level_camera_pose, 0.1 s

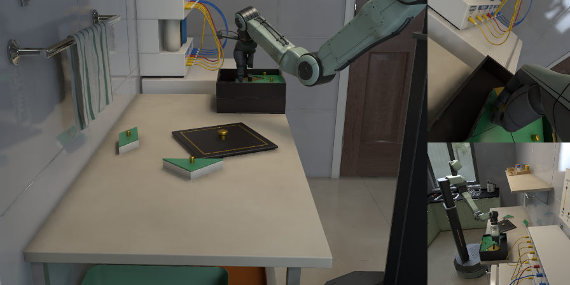R 102 422 1884, 0 100 -1, 5 1 100, 1, tips 20 41 149, 22 68 150, 8 54 76, -14 52 68. Base. Camera 1332, 0 34 94, 100 0 0
R526605721500600499505501600001t500500500i500500500m500500500r500500500 B500500500

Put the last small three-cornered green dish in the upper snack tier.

R526606721500600499505501600002t499499500i500501500
